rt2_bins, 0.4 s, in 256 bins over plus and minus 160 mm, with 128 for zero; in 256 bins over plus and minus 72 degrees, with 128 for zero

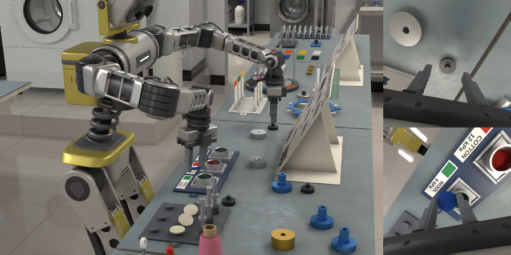R 297 -115 885, -9 -2 -100, 58 81 -7, 37. L 435 443 871, 0 0 -100, -21 98 0, 60. Base. Camera 768 -1701 1567, -27 91 -32, 96 28 -2

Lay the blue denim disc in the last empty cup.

0 136 206 131 136 135 132 175 128 128 128 128 128 128 116 128 128 128
